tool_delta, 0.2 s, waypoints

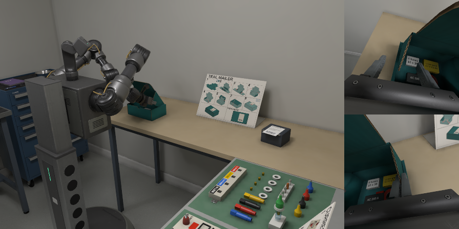R -142 639 1855, 55 48 68, 77 1 -64, 2. L -302 637 1987, 49 61 62, 79 -1 -61, 77. Base. Camera 1607, -1 37 93, 100 3 0

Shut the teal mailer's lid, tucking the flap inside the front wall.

R499500500500499500498 L500500499500500500500
